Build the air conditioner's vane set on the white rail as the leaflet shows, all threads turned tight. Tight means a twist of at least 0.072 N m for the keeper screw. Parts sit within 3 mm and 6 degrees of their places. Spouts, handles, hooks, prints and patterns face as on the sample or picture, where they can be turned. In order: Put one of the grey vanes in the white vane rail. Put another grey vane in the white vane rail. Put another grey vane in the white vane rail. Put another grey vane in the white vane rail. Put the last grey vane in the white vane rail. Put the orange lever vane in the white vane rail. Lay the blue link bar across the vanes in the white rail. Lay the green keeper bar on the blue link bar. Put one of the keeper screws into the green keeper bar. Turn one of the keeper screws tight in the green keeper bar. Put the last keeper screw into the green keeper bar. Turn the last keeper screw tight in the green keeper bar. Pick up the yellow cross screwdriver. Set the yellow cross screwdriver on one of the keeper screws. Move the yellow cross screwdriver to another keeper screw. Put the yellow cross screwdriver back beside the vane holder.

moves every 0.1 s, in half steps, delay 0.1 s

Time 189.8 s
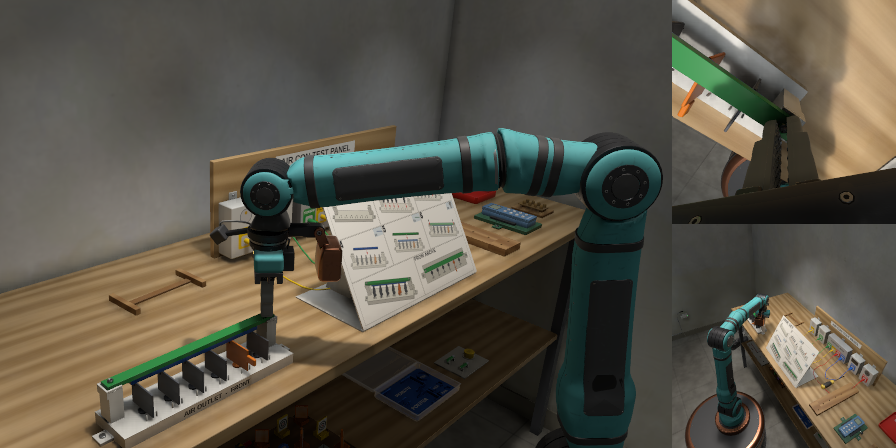C521 R475645503500600500486500599008

hold
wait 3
R504484501
R504464503
R502434514500496502500
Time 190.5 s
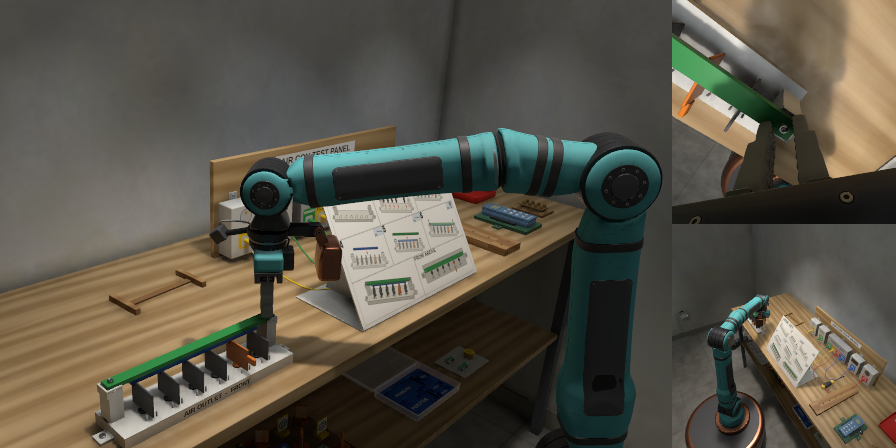C521 R475644503501600500486500599018

R497410532500492502500
R493394564500482502500
R489388591500474500500
R489386610500470500500
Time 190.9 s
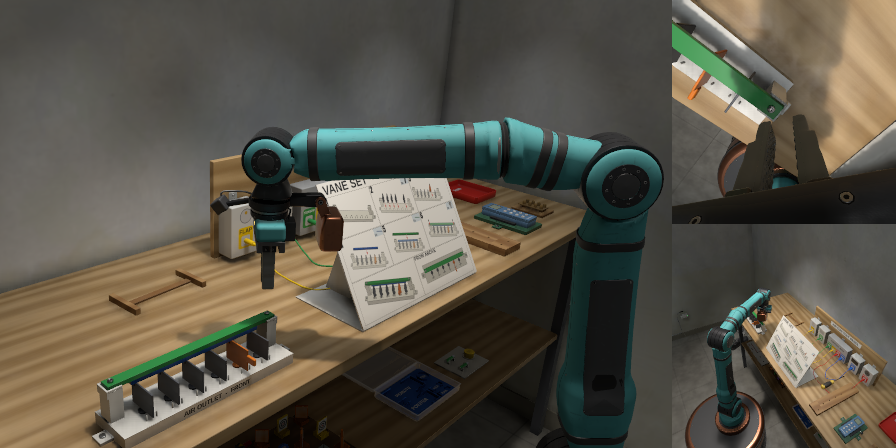C521 R475630508500600500481500598018

R490386617500468500500
R498390622499464502500
R506400629499460502500
R522412637501454503500
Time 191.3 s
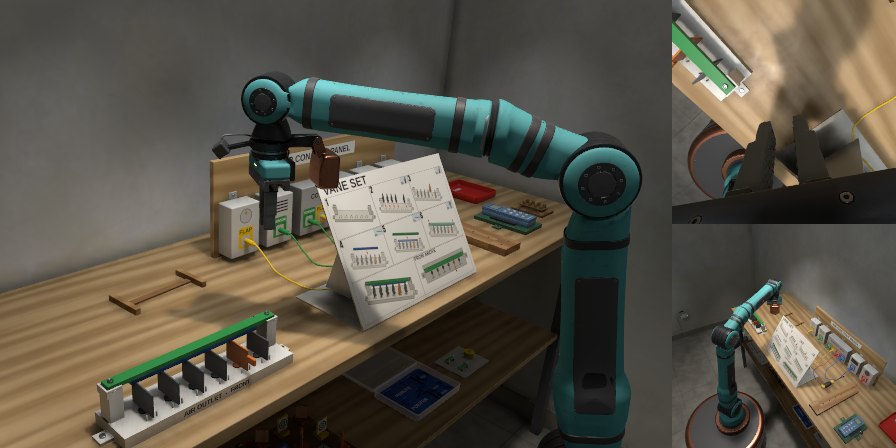C521 R472610528500600499462501592018

R533424641501452503500
R547438646501448503500
R558450648501446503500
R568462647500442503500
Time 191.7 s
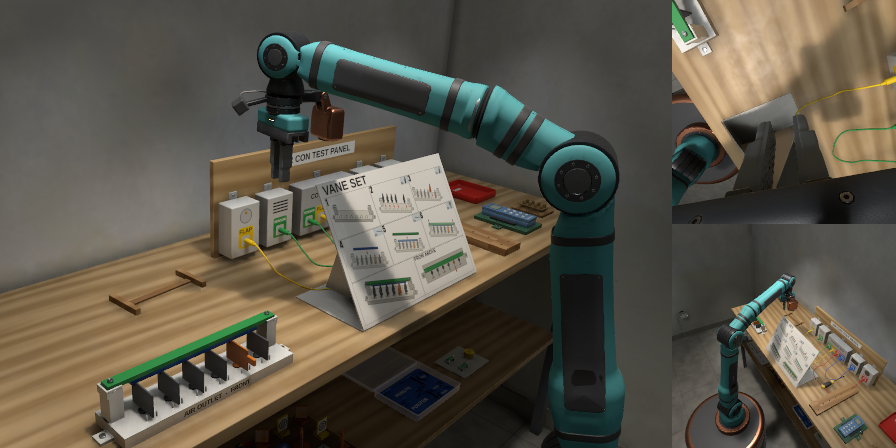C521 R477596553499600498437501577018

R575472646500442503500
R581480644501440504500
R584488644502440503500
R590494640502440503500
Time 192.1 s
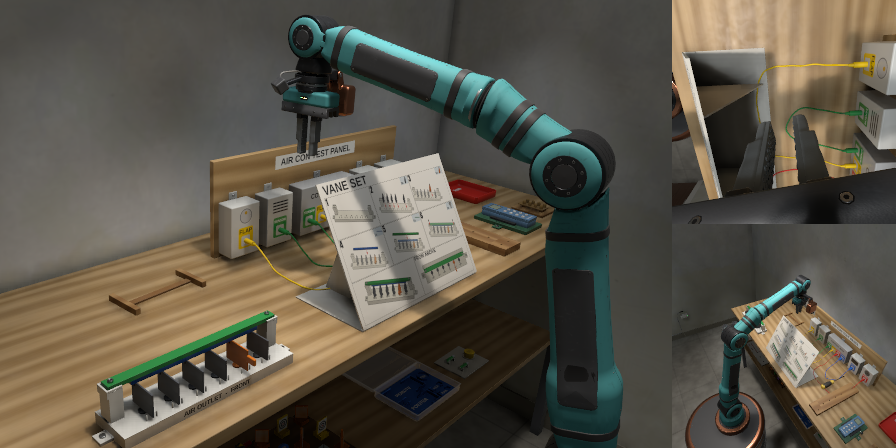C521 R489591579498600496413500550018

R591498639502442504500
R596504636501442504500
R597510635503440503500
R601520630503440504500
